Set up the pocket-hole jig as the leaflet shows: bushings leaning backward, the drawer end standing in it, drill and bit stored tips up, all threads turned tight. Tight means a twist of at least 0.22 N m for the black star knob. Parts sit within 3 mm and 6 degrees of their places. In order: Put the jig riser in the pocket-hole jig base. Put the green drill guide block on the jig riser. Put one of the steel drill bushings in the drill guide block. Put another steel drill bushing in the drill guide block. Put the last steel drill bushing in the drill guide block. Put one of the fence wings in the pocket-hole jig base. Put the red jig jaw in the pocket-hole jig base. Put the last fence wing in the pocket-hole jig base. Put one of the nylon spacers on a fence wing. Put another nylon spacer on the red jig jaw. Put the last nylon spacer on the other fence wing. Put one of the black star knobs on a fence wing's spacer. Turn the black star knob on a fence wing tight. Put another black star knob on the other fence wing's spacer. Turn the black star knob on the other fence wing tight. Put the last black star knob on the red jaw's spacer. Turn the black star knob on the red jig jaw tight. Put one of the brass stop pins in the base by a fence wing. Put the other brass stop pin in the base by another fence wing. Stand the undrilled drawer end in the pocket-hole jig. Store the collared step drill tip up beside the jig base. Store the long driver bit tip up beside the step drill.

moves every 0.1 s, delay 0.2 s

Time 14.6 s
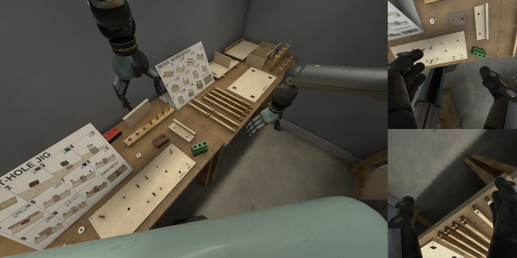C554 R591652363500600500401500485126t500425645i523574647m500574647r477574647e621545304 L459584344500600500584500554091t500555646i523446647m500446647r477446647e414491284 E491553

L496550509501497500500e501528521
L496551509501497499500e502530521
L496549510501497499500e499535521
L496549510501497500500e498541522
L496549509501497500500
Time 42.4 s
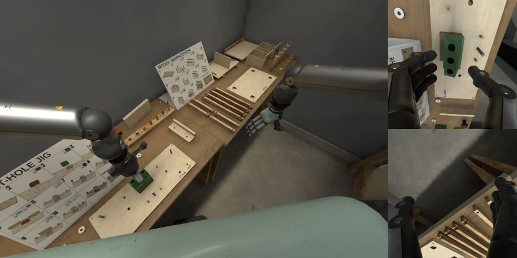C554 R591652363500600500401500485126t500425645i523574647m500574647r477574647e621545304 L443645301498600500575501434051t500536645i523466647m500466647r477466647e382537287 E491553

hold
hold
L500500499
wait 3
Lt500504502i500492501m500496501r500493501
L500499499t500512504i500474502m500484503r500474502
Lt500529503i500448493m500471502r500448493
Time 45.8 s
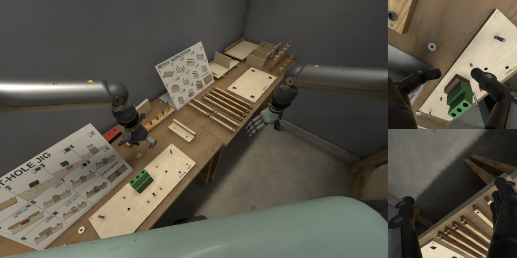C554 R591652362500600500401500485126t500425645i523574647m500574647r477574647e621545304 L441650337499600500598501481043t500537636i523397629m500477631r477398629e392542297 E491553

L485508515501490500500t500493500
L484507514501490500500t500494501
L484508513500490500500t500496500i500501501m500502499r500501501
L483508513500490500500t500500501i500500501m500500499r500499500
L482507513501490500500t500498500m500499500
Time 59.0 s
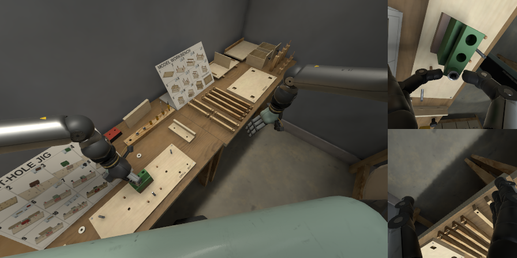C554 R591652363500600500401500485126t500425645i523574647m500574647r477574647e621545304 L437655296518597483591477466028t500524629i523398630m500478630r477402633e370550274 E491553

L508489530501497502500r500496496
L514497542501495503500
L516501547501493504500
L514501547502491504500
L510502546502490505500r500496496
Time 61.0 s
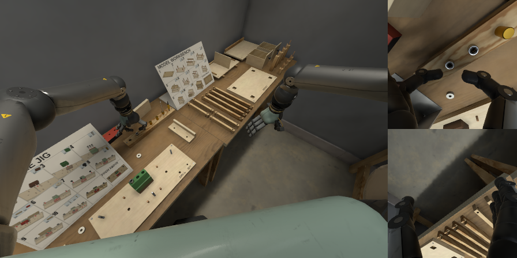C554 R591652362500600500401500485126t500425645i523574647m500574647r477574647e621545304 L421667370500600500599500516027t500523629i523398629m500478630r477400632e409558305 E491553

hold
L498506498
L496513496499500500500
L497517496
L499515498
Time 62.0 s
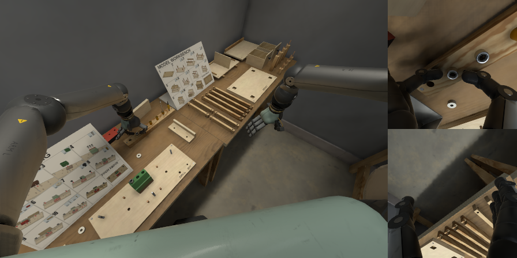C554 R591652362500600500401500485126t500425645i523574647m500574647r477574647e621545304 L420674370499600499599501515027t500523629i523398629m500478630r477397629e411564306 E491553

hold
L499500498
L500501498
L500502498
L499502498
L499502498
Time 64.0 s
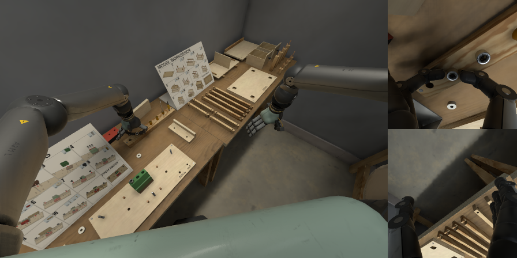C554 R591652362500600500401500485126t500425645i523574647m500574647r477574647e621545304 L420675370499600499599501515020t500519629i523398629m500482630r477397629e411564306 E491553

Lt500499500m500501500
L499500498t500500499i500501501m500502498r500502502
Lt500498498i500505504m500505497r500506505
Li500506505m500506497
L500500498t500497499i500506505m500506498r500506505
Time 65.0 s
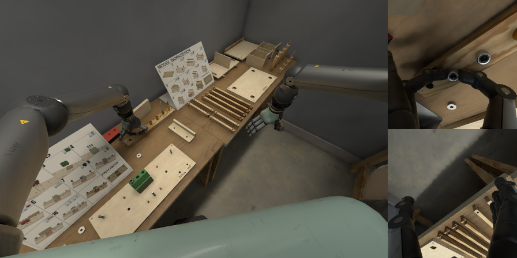C554 R591652362500600500401500485126t500425645i523574647m500574647r477574647e621545304 L420675370499600499599501515014t500518628i523406637m500486630r477406637e412564306 E491553

L500500498i500504502r500505503
Li500504502r500502501
Lt500497499i500505503
Li500505503r500502501
L500499498
L499495498r500503502
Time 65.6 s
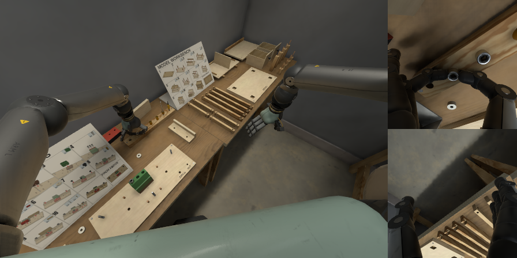C554 R591652362500600500401500485126t500425645i523574647m500574647r477574647e621545304 L420675370499600499599501516013t500518628i523415642m500487630r477413641e412564306 E491553

L499489498
L500481498
L500476497500500499500
L507473487499503498500r500499499
L518472473498506497500
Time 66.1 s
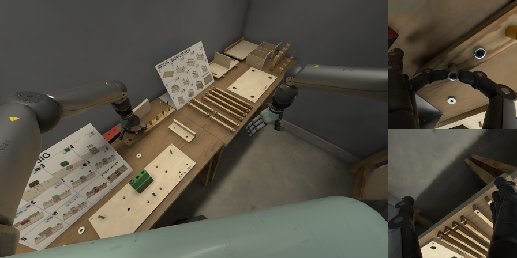C554 R591652362500600500401500485126t500425645i523574647m500574647r477574647e621545304 L420670369499600499599501516013t500518629i523418644m500487630r477416643e410561305 E491553

L525472464497509496500
L528474460497510496500r500502501
L529477458497511495500
L529480458496511495500
L527482456496510495500
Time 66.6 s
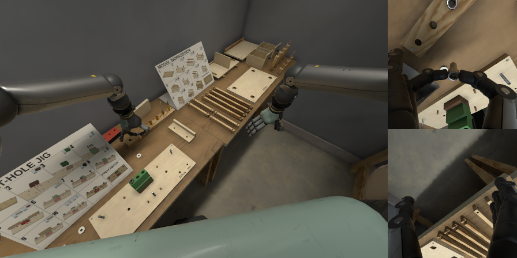C554 R591652362500600500401500485126t500425645i523574647m500574647r477574647e621545304 L432656354505600496600495502013t500518629i523418644m500487630r477416643e397550300 E491553

L521484454497510494500
L512485450497511494500
L502487447497510494500
L495490444497510494500
L492491446498510494500e474497471
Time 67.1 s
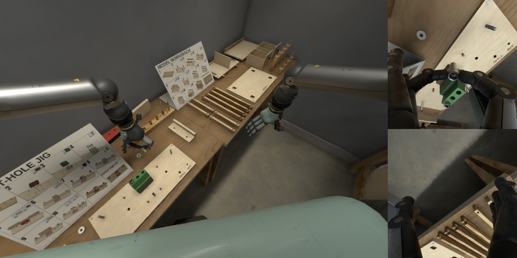C554 R591652362500600500401500485126t500425645i523574647m500574647r477574647e621545304 L443646328513599489597485482013t500518629i523418644m500487630r477418644e386545292 E491553

L493496454498509495500e478500475
L495504465498507496500e487504483
L498507478498505497500
hold
hold
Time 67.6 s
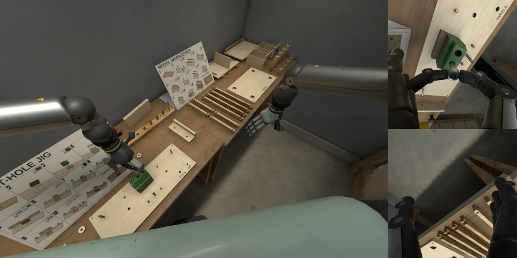C554 R591652363500600500401500485126t500425645i523574647m500574647r477574647e621545305 L441645305519597483591476467013t500518629i523418644m500487630r477418644e373544278 E491553

hold
hold
L499500498
L499502497500500501500
L499504497
L499504498501500501500
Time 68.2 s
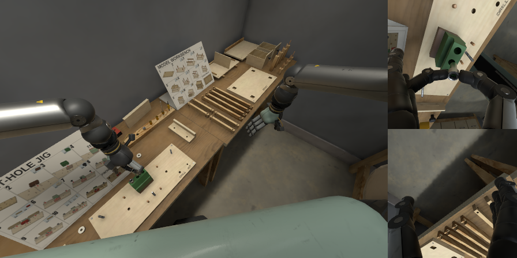C554 R591652363500600500401500485126t500425645i523574647m500574647r477574647e621545304 L441645304520596482591475467013t500518629i523418644m500487630r477418644e372545277 E491553

L499503498501500501500
L499503497
L500503498
L501504498
L501504498
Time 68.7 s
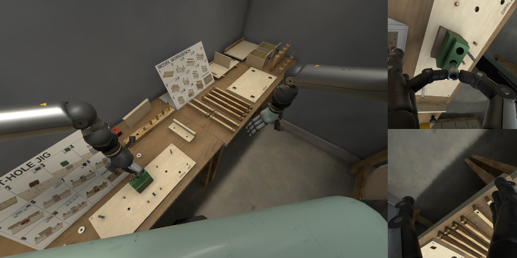C554 R591652363500600500401500485126t500425645i523574647m500574647r477574647e621545304 L440648303518597483591477467013t500518629i523418644m500487630r477418644e372546278 E491553

L501504498
L501504498
L500504498
L500504498
L500504498
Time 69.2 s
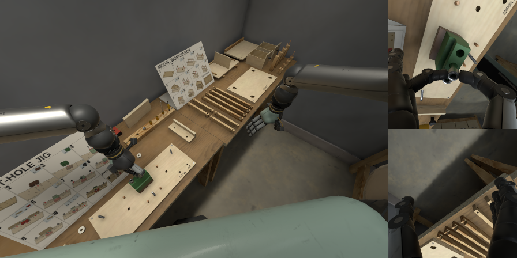C554 R591652363500600500401500485126t500425645i523574647m500574647r477574647e621545304 L441650302518597483591477467013t500518629i523418644m500487630r477418644e373547278 E491553

L501504498
L501504498
L501504498
L500504498
L500504498
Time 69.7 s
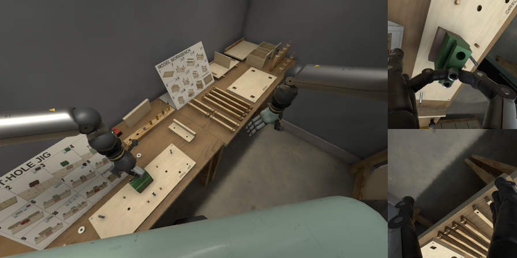C554 R591652363500600500401500485126t500425645i523574647m500574647r477574647e621545304 L441653302518597483591477467013t500518629i523418644m500487630r477418644e373549279 E491553

L501504498
hold
L499499499
hold
hold
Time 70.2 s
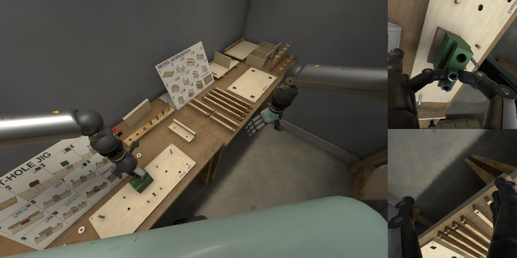C554 R591652363500600500401500485126t500425645i523574647m500574647r477574647e621545304 L442655302518597483591477466013t500518628i523418644m500487630r477418644e374550280 E491553

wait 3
Lt500498500m500504498r500501500
Lt500499500m500501500r500501500
Lt500501500m500499500r500499500
Lr500499500
Lt500501500m500499500
Lt500502500m500499500
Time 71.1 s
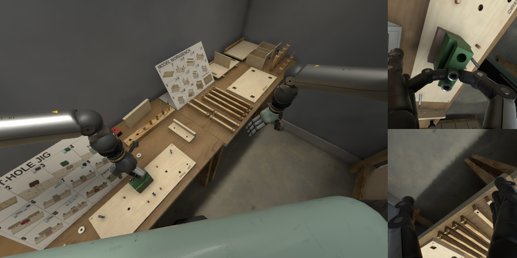C554 R591652363500600500401500485126t500425645i523574647m500574647r477574647e621545304 L442654302518597483591477467015t500518629i523418644m500486631r477418644e373550279 E491553

Lt500504500m500496500
Lt500507500i500492495m500492500r500493495
Lt500505500i500488493r500489493
Lt500504501i500488492m500496500r500488492
Li500489492r500487491
Lt500499500i500491493r500489492
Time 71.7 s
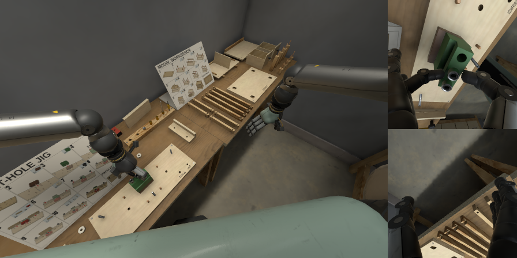C554 R591652363500600500401500485126t500425645i523574647m500574647r477574647e621545304 L442654302518597483591477467026t500524628i523413641m500479631r477413641e373550279 E491553

Li500492493
Lt500498500r500496496
Li500497497
Lr500497497
L500497500500500501500r500498498
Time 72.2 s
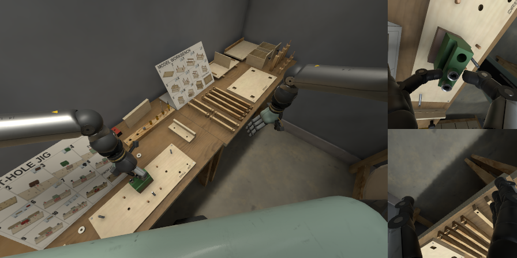C554 R591652363500600500401500485126t500425645i523574647m500574647r477574647e621545304 L442655302518597483591477467028t500524629i523400631m500478631r477400631e373550279 E491553

L500487507501498502500
L503478518501496502500
L510480532501493503500
L515486545502490505500r500497498
L512489551502489506500
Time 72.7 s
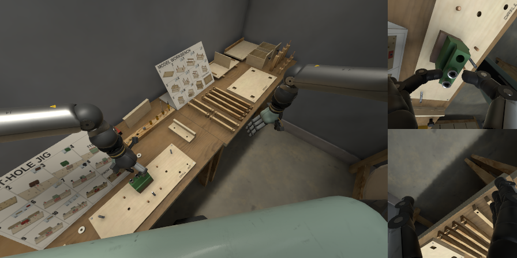C554 R591652363500600500401500485126t500425645i523574647m500574647r477574647e621545304 L442650306517597484593479469028t500523629i523398629m500478631r477402633e375547281 E491553

L504491551502489505500r500496496
L493492549503489505500r500497497
L482493548503489505500e520492515
L474494547504489505500
L471496545504489505500
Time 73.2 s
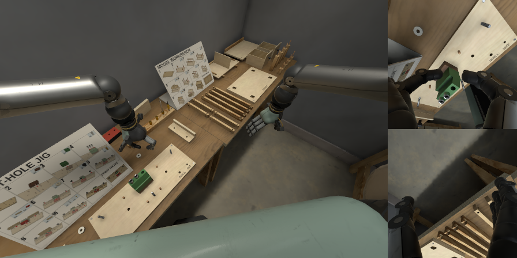C554 R591652362500600500401500485126t500425645i523574647m500574647r477574647e621545304 L445644332510599490599489488028t500523629i523398629m500478631r477399630e388544293 E491553

L470497543504489505500
L471498542504489504500
L476504532503491504500
L482508522503493503500
L491506510
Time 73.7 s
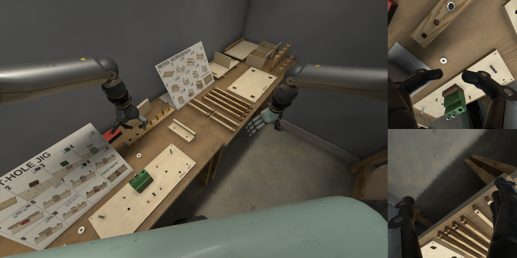C554 R591652362500600500401500485126t500425645i523574647m500574647r477574647e621545304 L430642358502600497600498509028t500523629i523398629m500478631r477398629e396542299 E491553

L497501502
hold
hold
B501499500
B508496500
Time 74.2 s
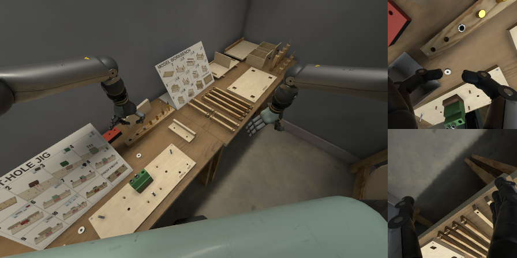C554 R591652362500600500401500485126t500425645i523574647m500574647r477574647e621545304 L426644365500600500599500515028t500523629i523398629m500478631r477398629e400544301 E491553

B520492501
B529488502
B532487502
B527489501
B516493500
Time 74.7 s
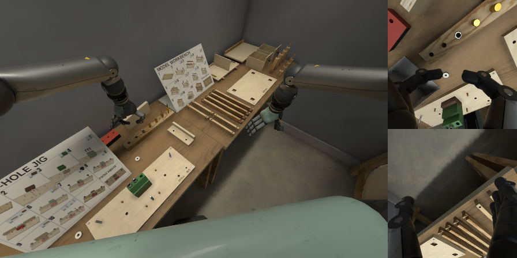C554 R591651364500600501401500485126t500425645i523574647m500574647r477574647e621545307 L426644366500600500599500515028t500523629i523398629m500478631r477398629e400544304 E491553

hold
hold
hold
hold
hold
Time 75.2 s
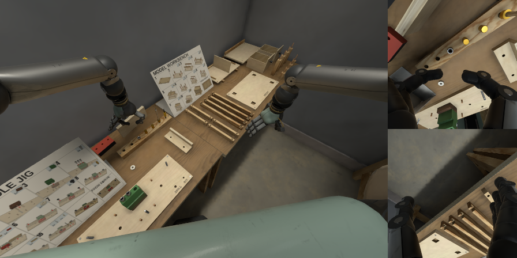C554 R591651361500600500401500485126t500425645i523574647m500574647r477574647e622544302 L425644363500600500599500515028t500523629i523398629m500478631r477398629e398543300 E491553

hold
hold
hold
hold
hold
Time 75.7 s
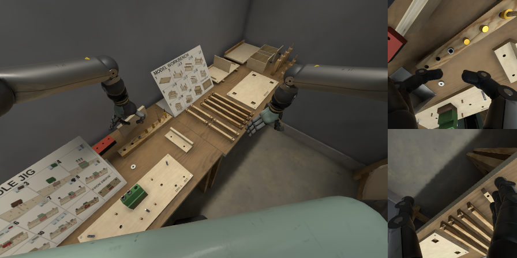C554 R591652362500600500401500485126t500425645i523574647m500574647r477574647e621544303 L426645364500600499599500515028t500523629i523398629m500478631r477398629e399544300 E491553

E508500
E530500
E563499
E595499
E619498
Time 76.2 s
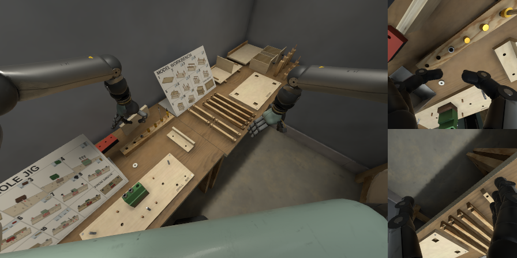C554 R596652359500600500401500489126t500425645i523574647m500574647r477574647e624545299 L431644368500600500599500511028t500523629i523398629m500478631r477398629e402544305 E493553

E629498
E625498
E604499
E570499
hold
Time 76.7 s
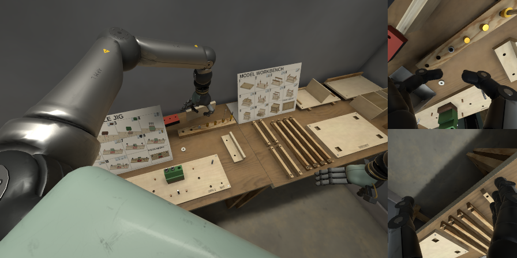C553 R652652283500600500412500547126t500425645i523574647m500574647r477574647e641545218 L520645383500600500588500453028t500523629i523398629m500478631r477398629e462544348 E528553

hold
hold
hold
hold
hold
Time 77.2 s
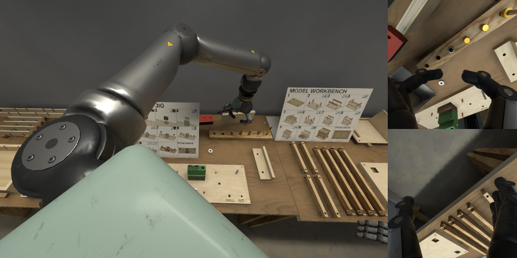C553 R660652245500600500426500567126t500425645i523574647m500574647r477574647e634545184 L557645374500600500574500433028t500523629i523398629m500478631r477398629e491544354 E542553

L499500499
L498506499
L498515499
L497530499
L497542499
L497542500500499499500
L498533499
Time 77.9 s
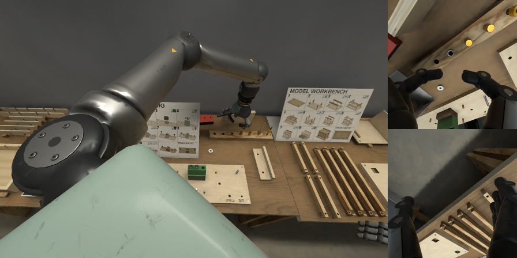C553 R660652245500600500426500567126t500425645i523574647m500574647r477574647e634545184 L556655374499600500574500433028t500523629i523398629m500478631r477398629e492548354 E542553

L498518499
hold
hold
L498499499
L499501500
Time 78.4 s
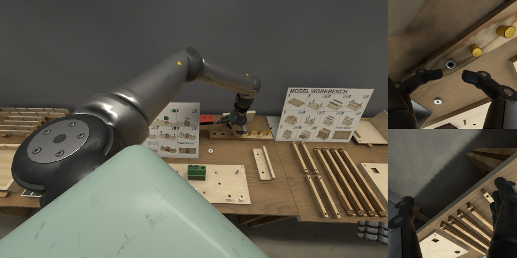C553 R660652245500600500426500567126t500425645i523574647m500574647r477574647e633545184 L556667374500600500574500433028t500523629i523398629m500478631r477398629e494557353 E542553

L498507500
L496513500500500501500
L496516500
L498516500
L498509500
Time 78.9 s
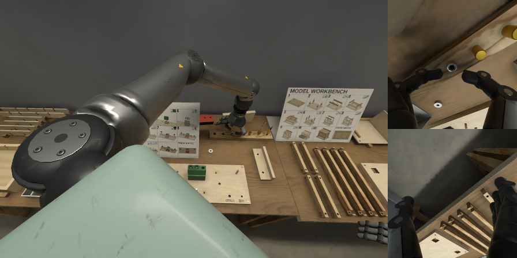C553 R660652245500600500426500567126t500425645i523574647m500574647r477574647e634545184 L555671374499600500575500433028t500523629i523398629m500478631r477398629e495559352 E542553

L498503499
hold
hold
hold
L499501500
L499502500
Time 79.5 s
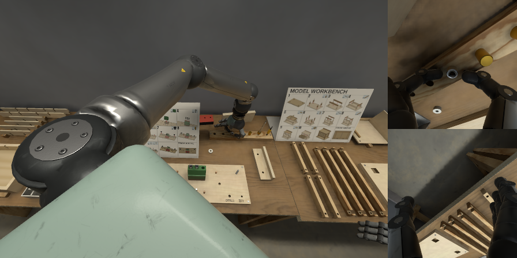C553 R660652245500600500426500567126t500425645i523574647m500574647r477574647e634545184 L555674374499600500575500433028t500523629i523398629m500478631r477398629e497562351 E542553

L498502499
L498501499
L498502499
hold
L498499500
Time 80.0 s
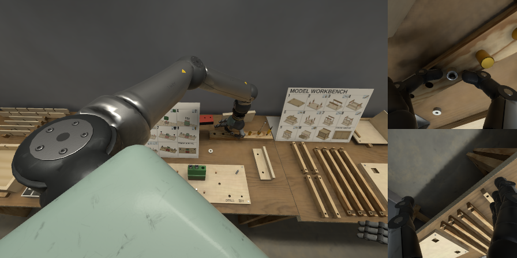C553 R660652245500600500426500567126t500425645i523574647m500574647r477574647e634545184 L555675374499600500575500433027t500523629i523398629m500478630r477398629e497563351 E542553

hold
hold
hold
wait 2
Lt500498500m500502500
L499500499t500495500m500505500
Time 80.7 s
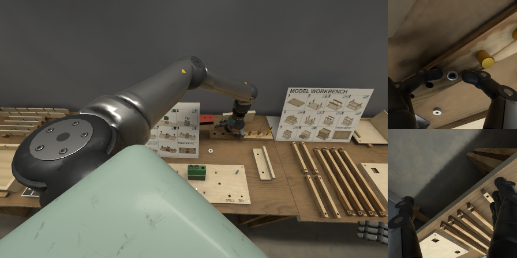C553 R660652245500600500426500567126t500425645i523574647m500574647r477574647e634545184 L555675374499600500575500433027t500523629i523398629m500478630r477398629e497563351 E542553

hold
L499501500m500505500
L498501500t500497500m500505500
Lm500505500
Lt500497500m500505500
Lt500501500m500501500
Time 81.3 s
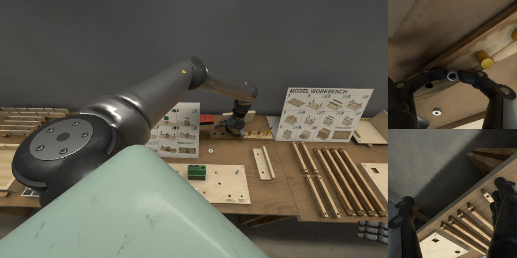C553 R660652245500600500426500567126t500425645i523574647m500574647r477574647e634545184 L555675374499600500575500433016t500519629i523398629m500484630r477398629e497563351 E542553

Lt500499499i500503503m500503498r500503503
L498500499t500498498i500506505m500505497r500506505
hold
Lt500497499i500506505m500506498r500506505
Li500506505r500506505
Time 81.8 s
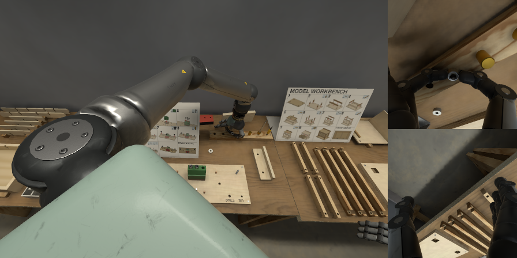C553 R660652245500600500426500567126t500425645i523574647m500574647r477574647e634545184 L555675374499600500575500433014t500518628i523401632m500486630r477401632e497563351 E542553

Lt500497499i500507505r500507505
Li500507505r500507505
L499497499i500507504
L499491499i500507504r500506503
L499485500
